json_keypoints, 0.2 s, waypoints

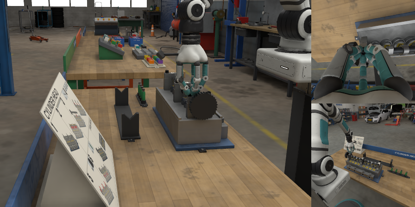R 513 181 194, -2 7 -100, -90 -44 -1, 12, tips 0 -15 147, 14 -3 147, 7 11 147, -8 11 147, -13 -4 147. Base. Camera 825 1316 466, -16 -95 -26, -99 17 1
{"arm": {"points": [515.5, 172.1, 313.2, 527.2, 187.9, 193.7, 498.5, 173.8, 193.3], "thumb": [0.0, -14.9, 147.2], "index": [14.2, -3.3, 147.4], "middle": [7.5, 11.5, 147.1], "ring": [-7.6, 10.9, 146.7], "little": [-13.2, -3.9, 147.3]}, "base": [0.0, 0.0, 0.000]}

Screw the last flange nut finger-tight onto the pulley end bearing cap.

{"arm": {"points": [516.1, 172.4, 315.1, 525.5, 192.6, 196.0, 501.5, 169.6, 194.8], "thumb": [0.0, -15.9, 146.2], "index": [15.2, -4.3, 146.4], "middle": [8.5, 12.5, 146.1], "ring": [-8.6, 11.9, 145.7], "little": [-14.2, -4.9, 146.3]}, "base": [-0.1, 0.0, 0.000]}
